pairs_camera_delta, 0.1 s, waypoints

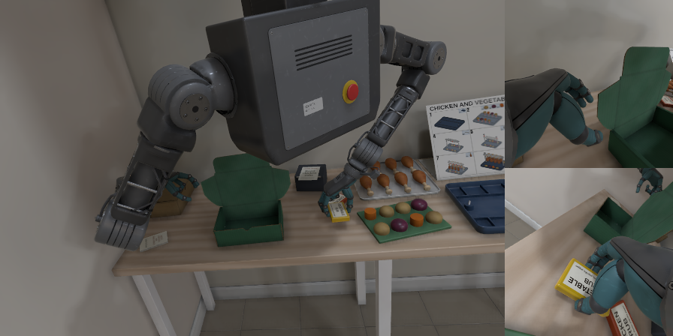R 291 146 1042, 17 89 43, -99 14 9, 53, tips 15 12 124, 24 81 125, 6 80 125, -10 42 56. L -224 87 1124, 81 51 29, -24 73 -64, 52, tips 15 -13 125, 24 -80 125, 6 -80 125, -10 -40 66. Base. Camera 680, -18 -89 -42

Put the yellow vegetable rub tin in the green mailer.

R: position x=-65 y=-10 z=-15 rotation rx=+1.2 ry=-0.4 rz=+7.0 grip=-15 thumb thumb_x=+2 thumb_y=+32 thumb_z=-7 index index_x=-1 index_y=-16 index_z=-2 middle middle_x=+0 middle_y=-16 middle_z=-4 ring ring_x=+0 ring_y=+0 ring_z=+0 | L: position x=+0 y=+0 z=+0 rotation rx=+0.2 ry=+0.2 rz=+0.7 grip=-1 thumb thumb_x=+1 thumb_y=+0 thumb_z=+0 index index_x=+0 index_y=+0 index_z=+0 middle middle_x=+0 middle_y=+0 middle_z=+0 ring ring_x=+0 ring_y=+0 ring_z=+1 | base forward=+0 left=+0 turn_left=+0.1
